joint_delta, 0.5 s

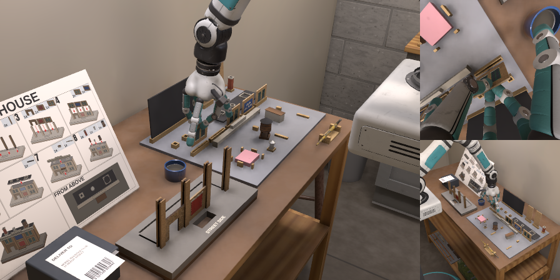R joints 1 46 104 1 25 -3, 603 -8 90, 10 0 -100, 100 2 10, 1, tips 0 -7 146, 96 -31 142, 7 8 147, -6 7 147, -95 -31 142. Torso joints 865. Base. Camera -16 952 690, 45 -74 -49, -84 -54 4

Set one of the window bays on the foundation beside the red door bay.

R448418584488497563499t500513492i493502503m492491493r508489492l506502503 B500500500
